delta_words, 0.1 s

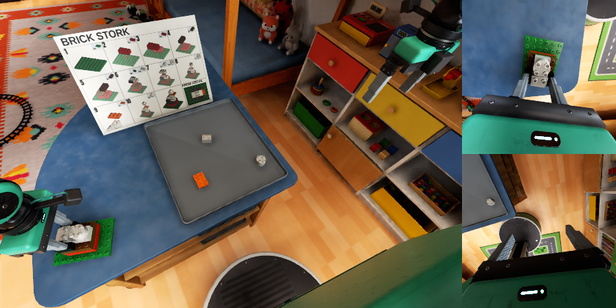R 393 301 400, 0 100 0, 93 0 37, 110. L -342 526 118, 0 100 1, 19 0 -98, 44. Base. Camera 607, 6 83 56, 100 -8 0

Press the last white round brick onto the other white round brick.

R right 0 L up 3 B500500500
